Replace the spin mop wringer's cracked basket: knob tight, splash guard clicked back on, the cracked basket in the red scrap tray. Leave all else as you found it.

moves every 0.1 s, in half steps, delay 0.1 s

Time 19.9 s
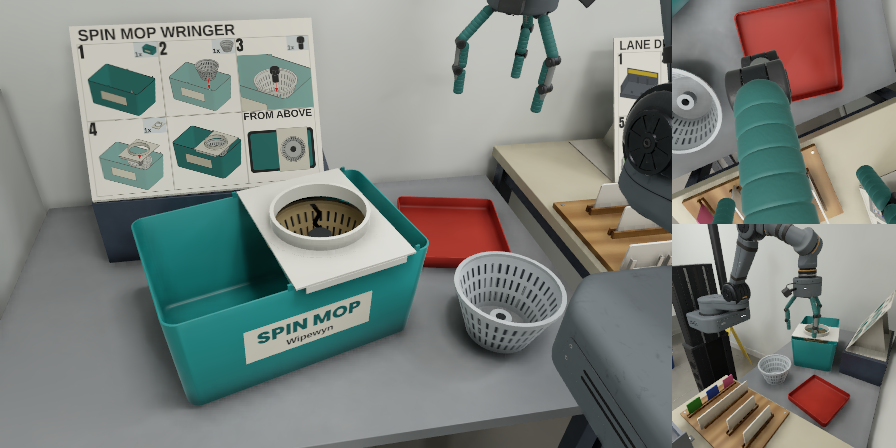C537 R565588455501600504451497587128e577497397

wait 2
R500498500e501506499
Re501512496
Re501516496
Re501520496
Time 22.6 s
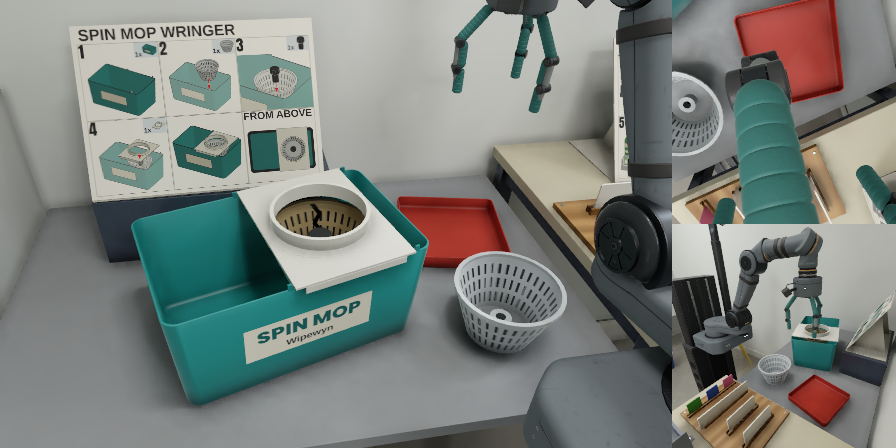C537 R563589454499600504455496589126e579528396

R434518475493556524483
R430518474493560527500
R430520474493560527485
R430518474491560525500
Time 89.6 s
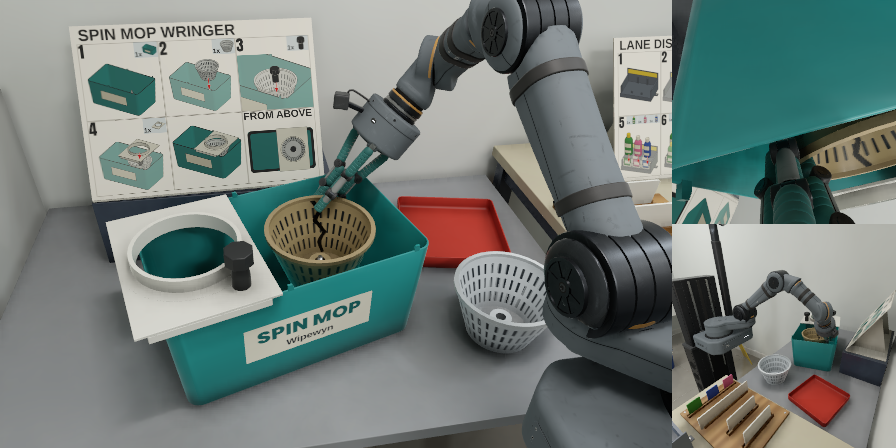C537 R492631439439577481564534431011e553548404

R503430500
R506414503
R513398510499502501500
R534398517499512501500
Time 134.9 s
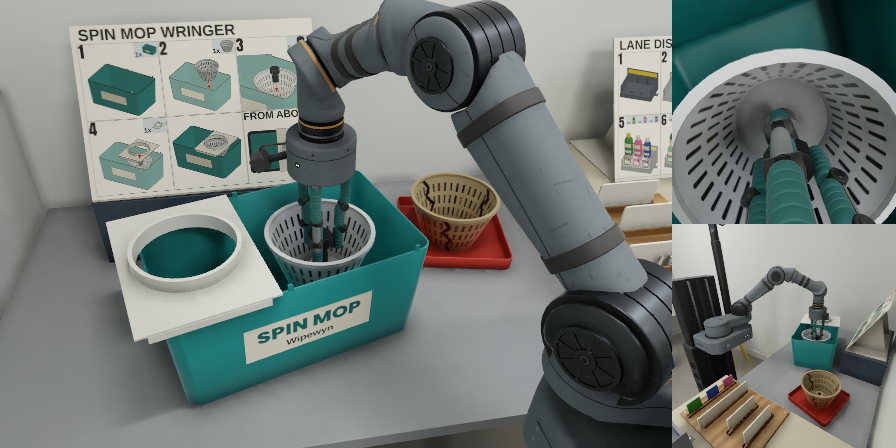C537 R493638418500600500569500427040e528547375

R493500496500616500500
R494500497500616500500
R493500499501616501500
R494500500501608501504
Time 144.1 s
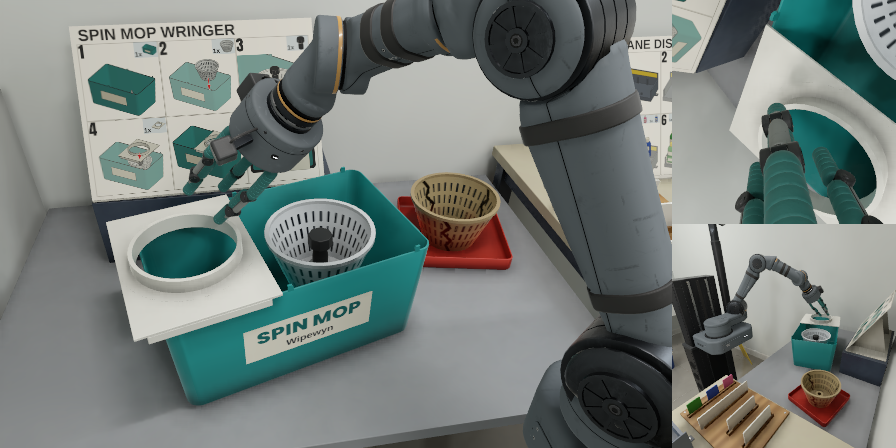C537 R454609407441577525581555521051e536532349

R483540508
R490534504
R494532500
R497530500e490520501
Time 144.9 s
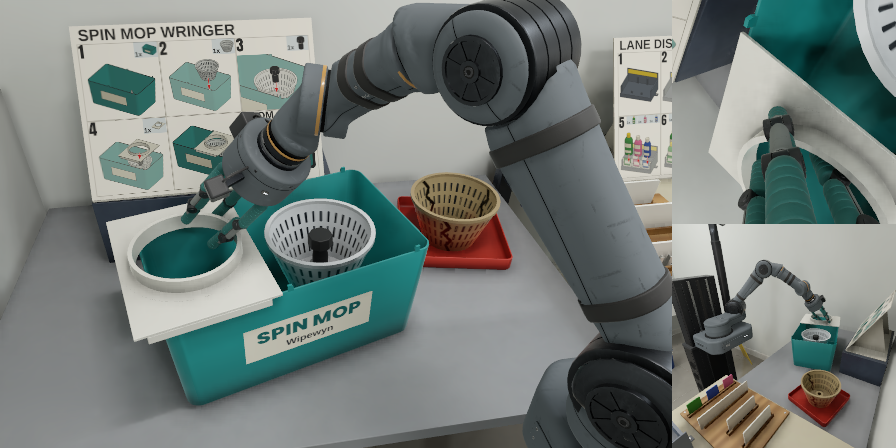C537 R451622409441577525581555521041e531539353

R506500509500500500471
R504500507
R503500506
hold
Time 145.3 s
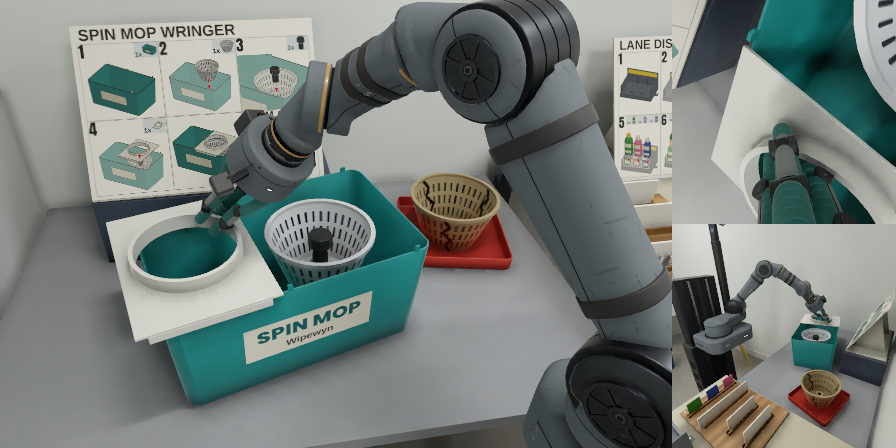C537 R452622411441577525581555521015e531539354

hold
hold
hold
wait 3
R500476500
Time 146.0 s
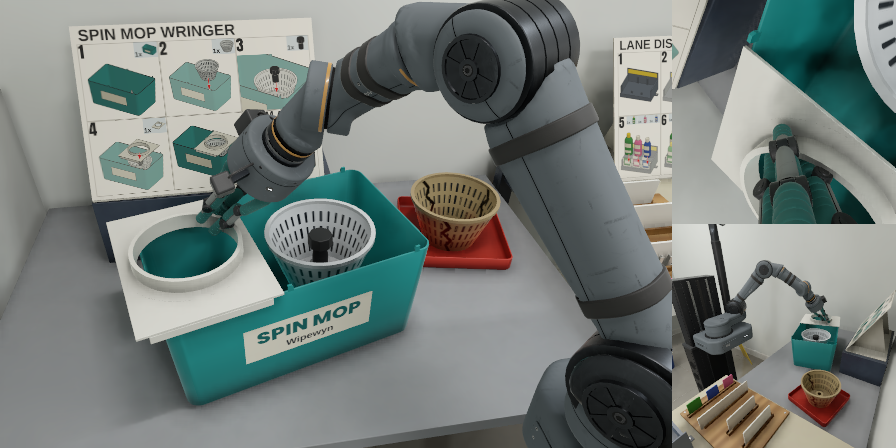C537 R452622411441577525580555521014e531539355

R503452503
R521450510
R542462520
R569478533
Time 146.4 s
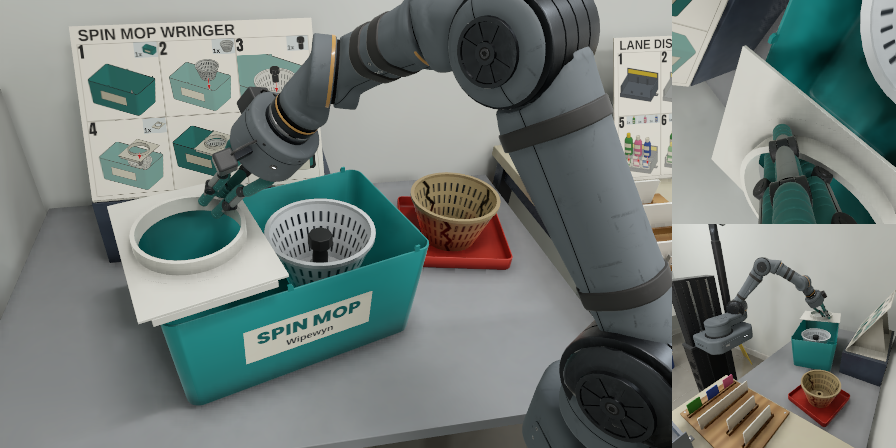C537 R455614413441577525581555522014e533536354

R589492542
R599500546
R601502546
R601502546
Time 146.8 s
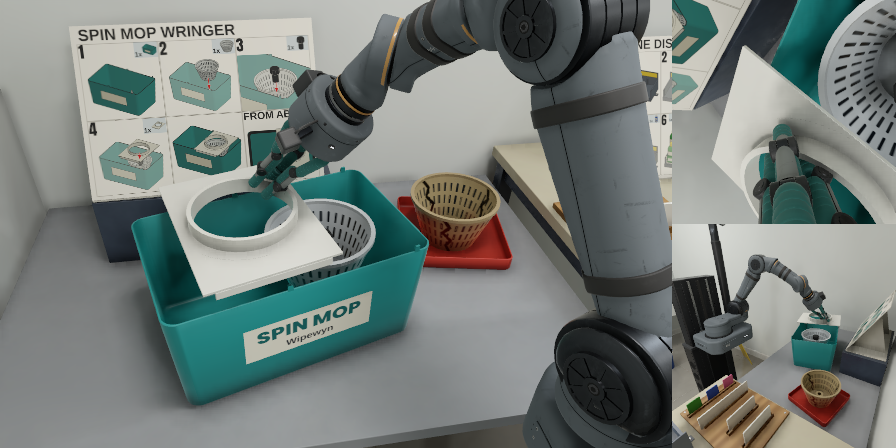C537 R474612422441576525580555522014e543532357

R599502546
R590500543
R577502536
R554512520
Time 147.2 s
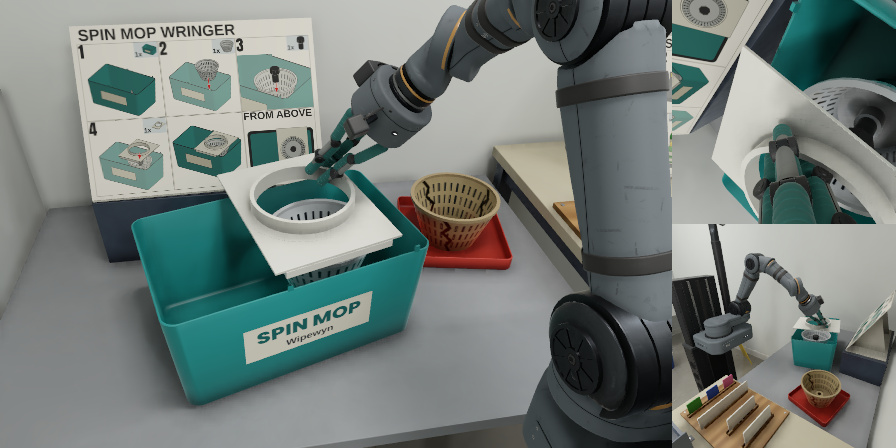C537 R494612433441577525580555522014e551531362

R528522506
R508516500
hold
R500500500499500501500
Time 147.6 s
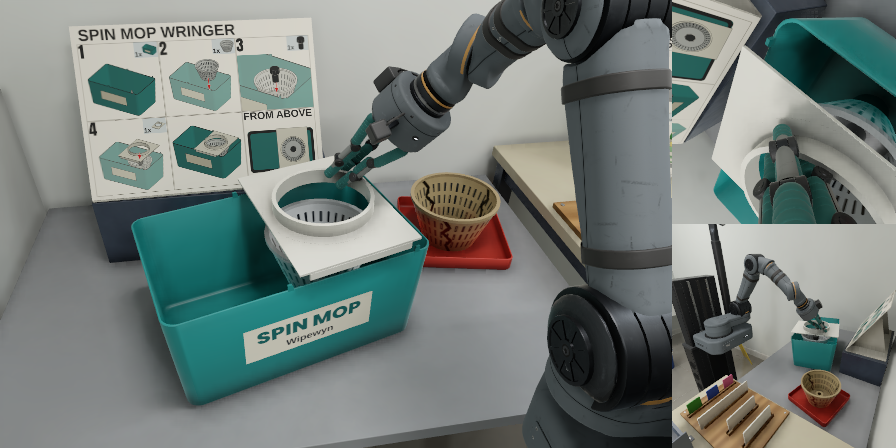C537 R499615435441577525581555522014e554531365

hold
hold
R500506494
R499514493500502503500
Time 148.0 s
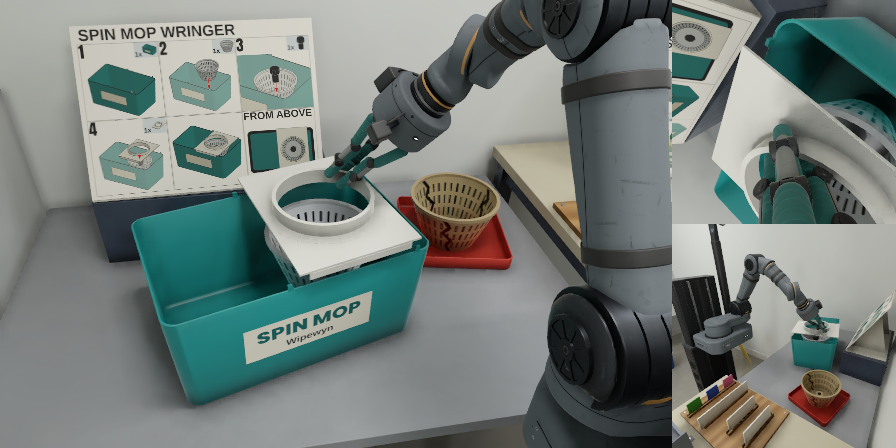C537 R499615435440576525580556522014e554531366

R500516494503502503500
R501514499
R500508500
R499502504
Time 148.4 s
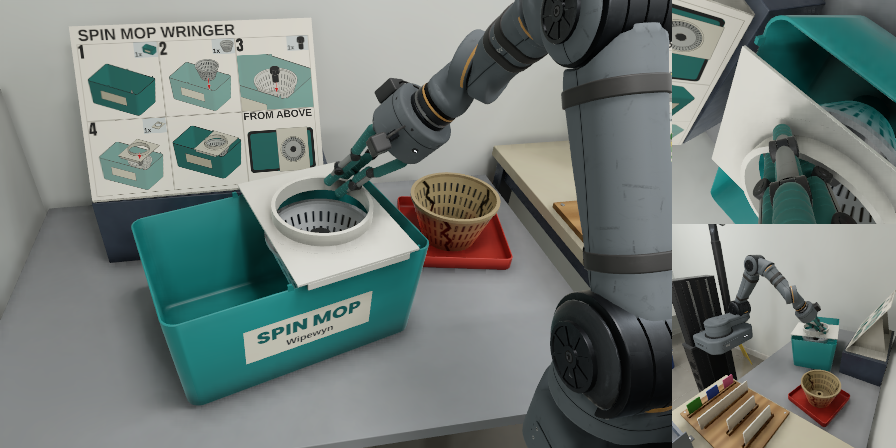C537 R499619434440575526580556522014e554532365

R497498506
R499500504
R499504501499500496500
R499504499500500492500
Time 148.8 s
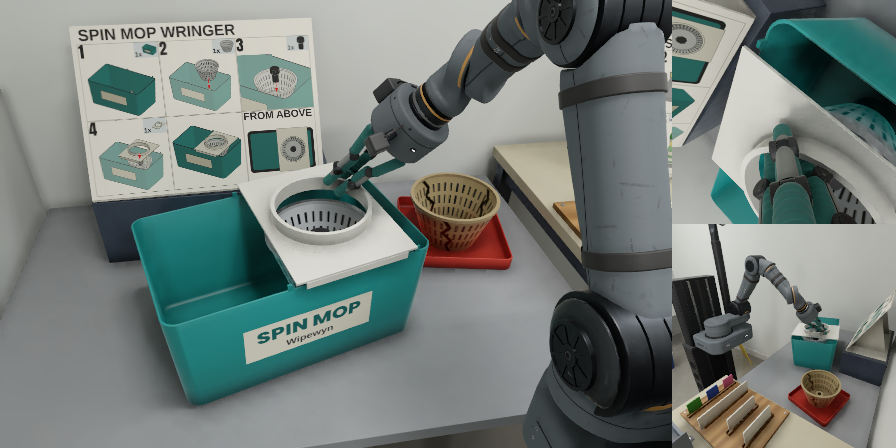C537 R499619435440576526580556522014e554533366

R496502499
R496500499499500499500
R497500497
R497502497
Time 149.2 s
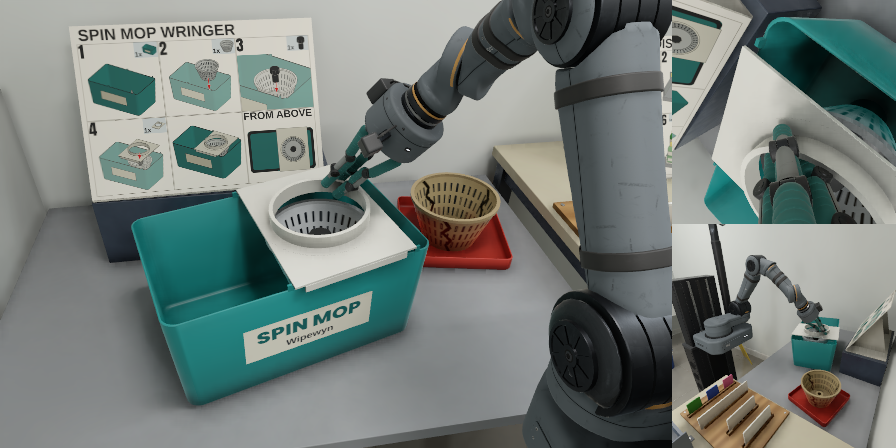C537 R498620434443578526582553521014e553533366

R499506499499500504500
R501510499496500507500e506512506
R501512499
R500508500
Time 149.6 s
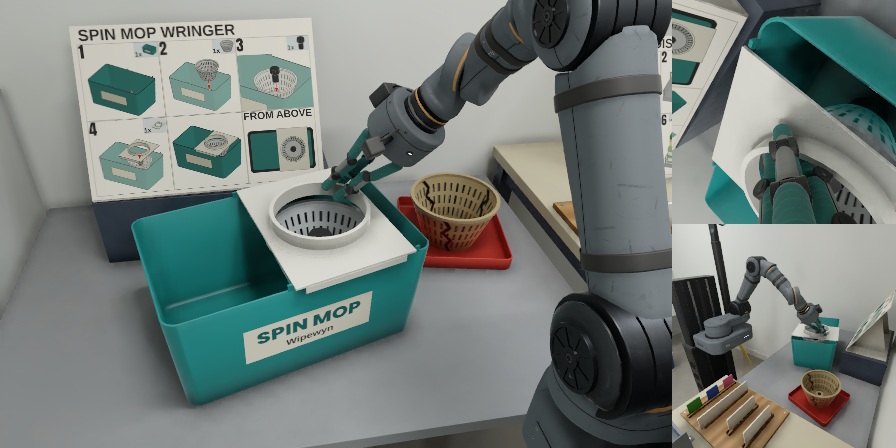C537 R498622434441577525581556521014e553534367

R500504500499500501500
hold
hold
R500500500
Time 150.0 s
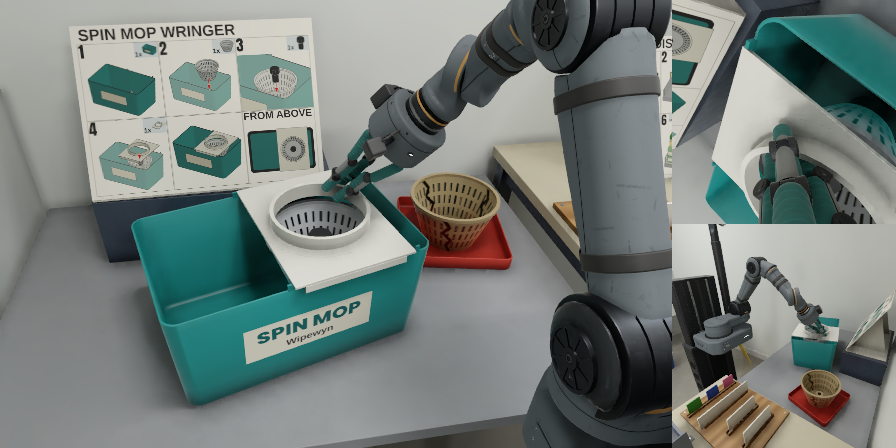C537 R498622434440577524580556520014e553535368

hold
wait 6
R500500500500500500518
hold
hold
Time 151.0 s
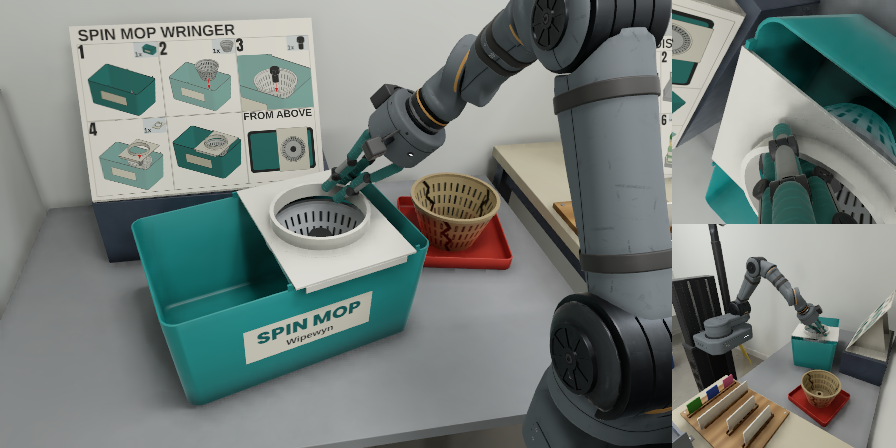C537 R498622434441577524580556520018e553535368

hold
hold
hold
R497494494500500500511
R493488487500500500520
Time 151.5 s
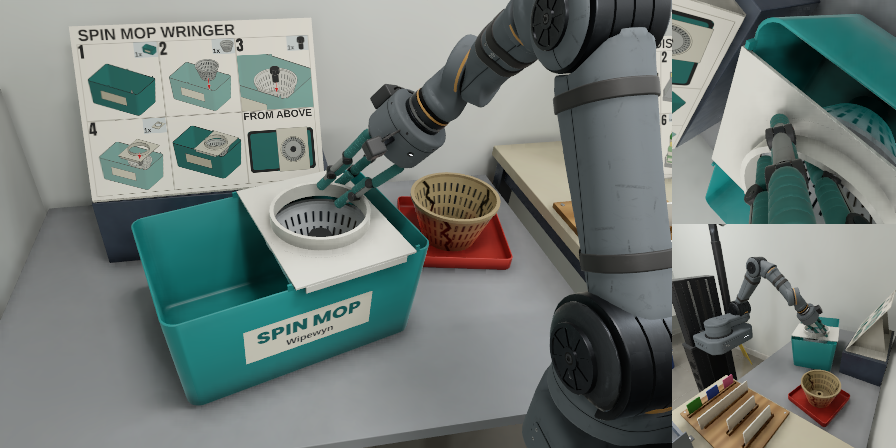C537 R498622434440577524580556520032e553535368

R493470487501500499500
R494454489499500496534
R494462486493500484500
R490480482486500472534
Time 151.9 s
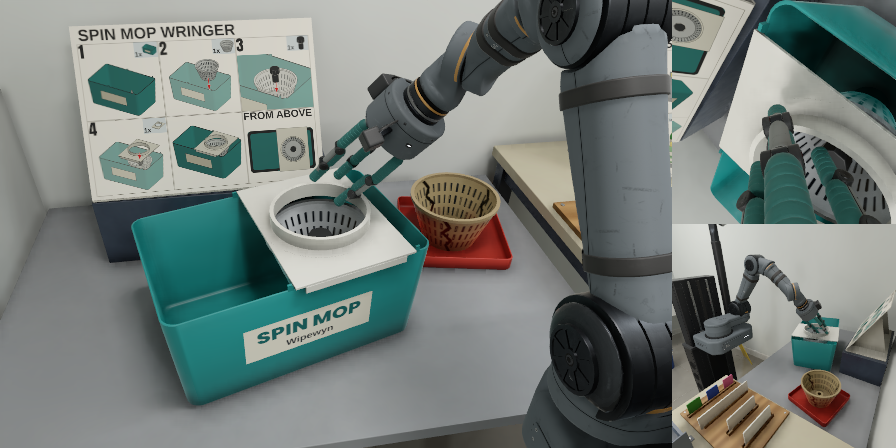C537 R497616432441577524581555520053e553531363

R487492479485500465500
R489498477485500465531
R490502476485500465500
R489506474485500465528
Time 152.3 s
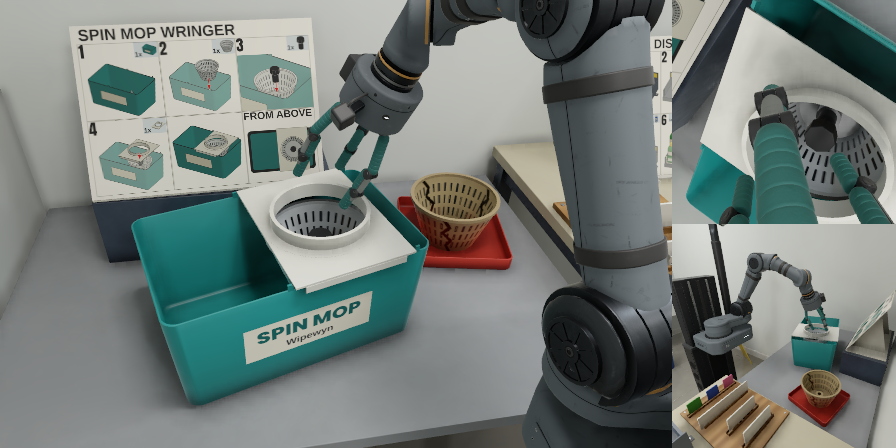C537 R495613427462591516592536516089e547530364

R489508474486500466500
R489508474486500466522
R490506476486500469500
R492506480487500473500
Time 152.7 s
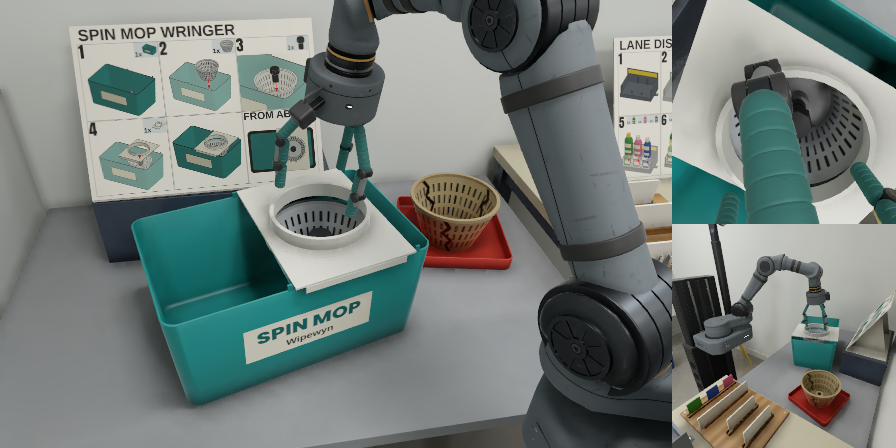C537 R493614421487599506598512513123e537535370

R494504489493498484500
hold
hold
hold
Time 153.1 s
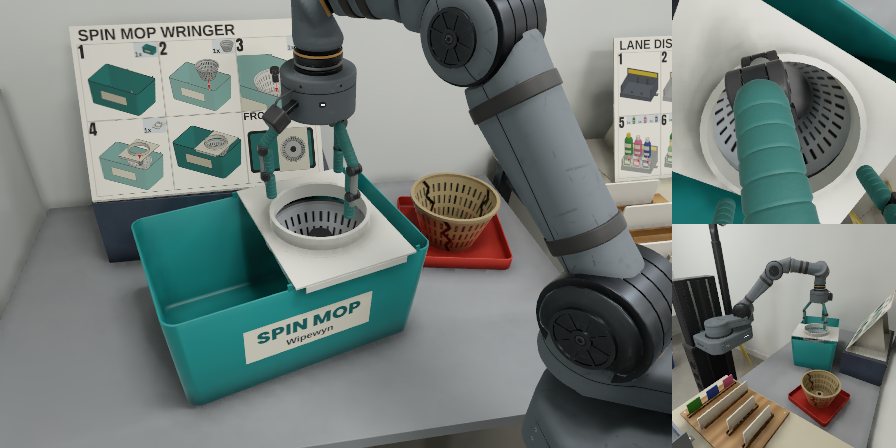C537 R492615418500600501599499513128e531540374

R499514499
R500526497
R501526496
R501520499
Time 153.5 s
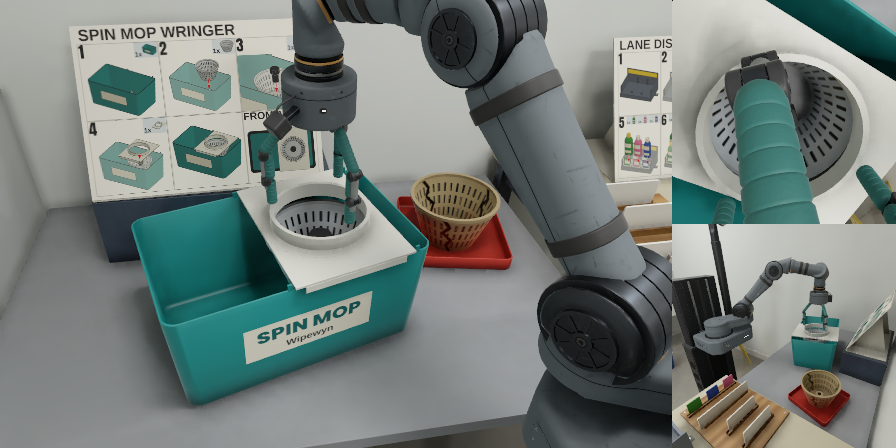C537 R492617418500600501599500513128e531540374

R500516500
R500514500
R500514500
R500516500
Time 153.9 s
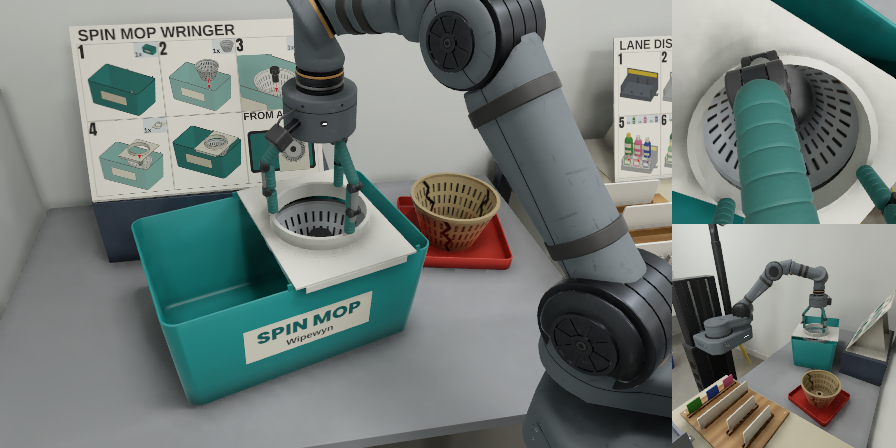C537 R492621418500600501599500513128e531540374

R500522500
R500526500
hold
hold
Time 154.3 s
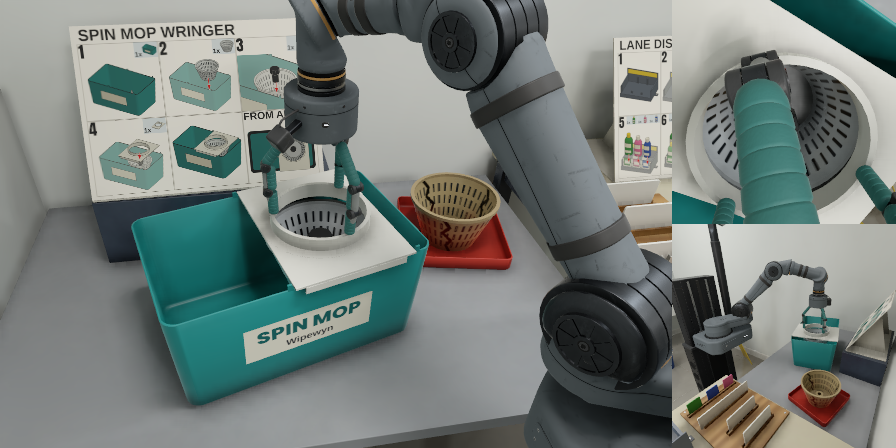C537 R492621418499600500599501513128e531540374

R499494501501500501500
R500462500506500506500
R508430500514500514500
R521416496520500523500e554448430
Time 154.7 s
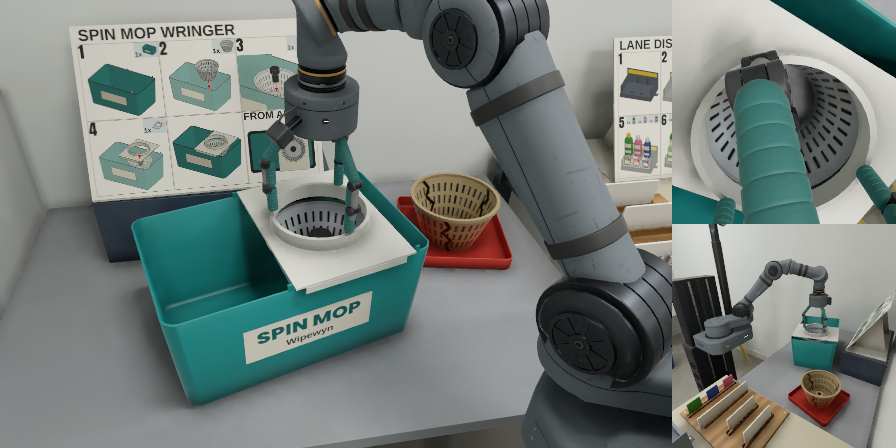C537 R492619418498600502599502513128e532539372

R531432497522500528500
R535452499524500530500
R537460497524500530500
R537458495522500531500
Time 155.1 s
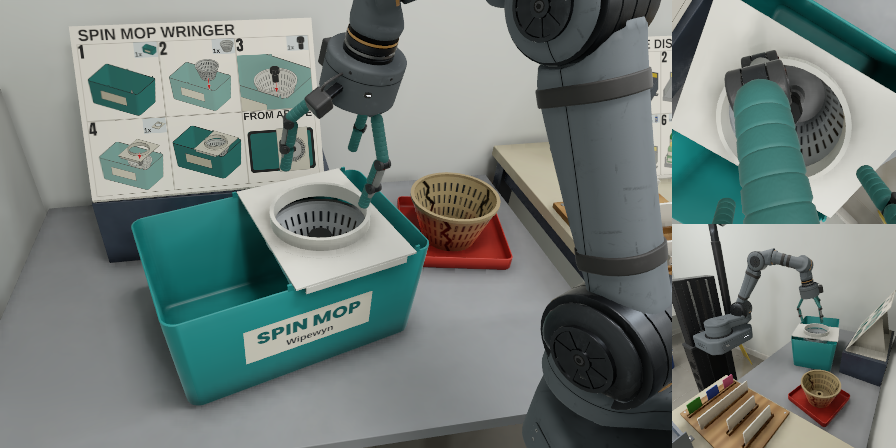C537 R498604418477596517597521515128e546527356

R537460495524500530500
R535462499522500528500
R528470500518500524500
R520478500513502516500
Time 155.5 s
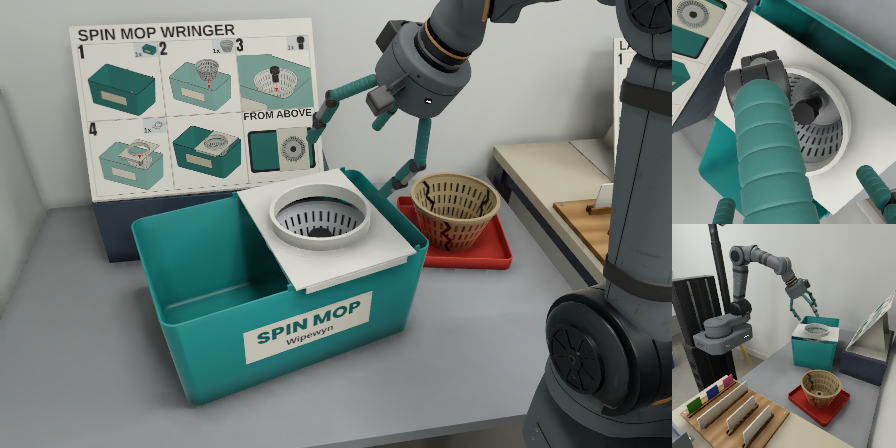C537 R506595417455583533589540520128e559522339

R510490499507502507500
R501496499
hold
hold
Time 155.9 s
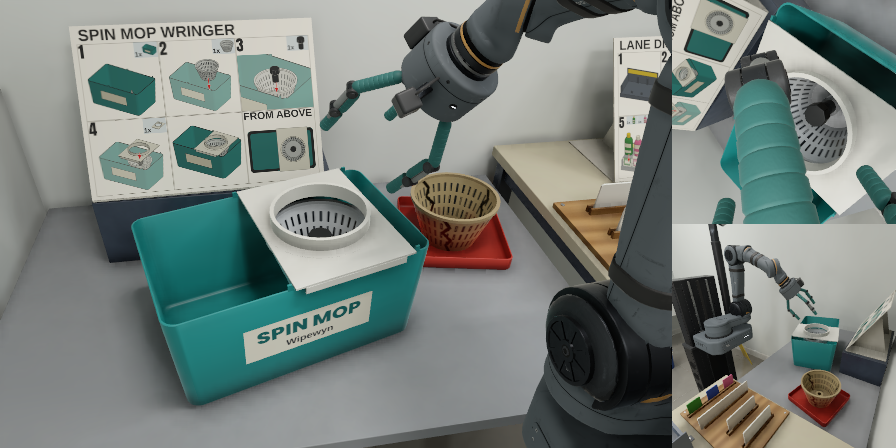C537 R509592417449577539586546522128e561521333

hold
hold
hold
hold
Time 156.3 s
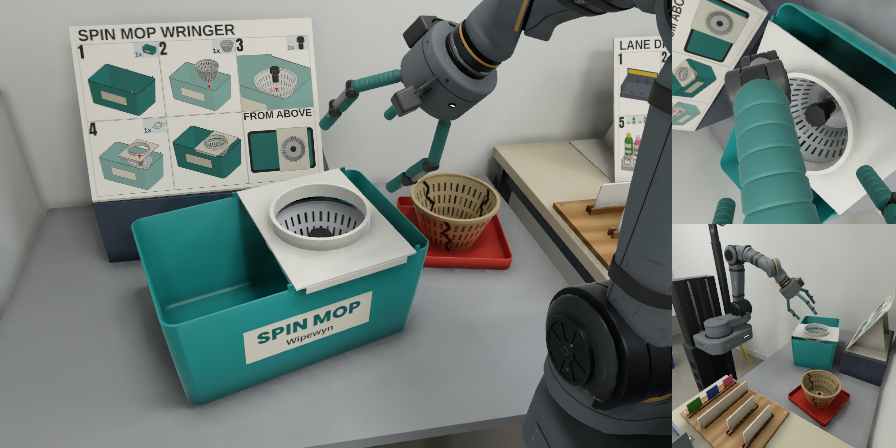C537 R509592417449577539586546522128e561521333

hold
hold
hold
hold
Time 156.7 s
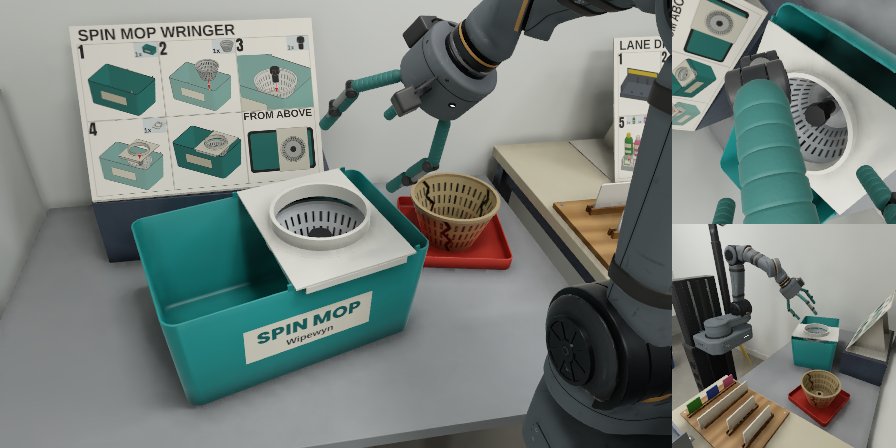C537 R509592417449577538586546522128e561521333

done
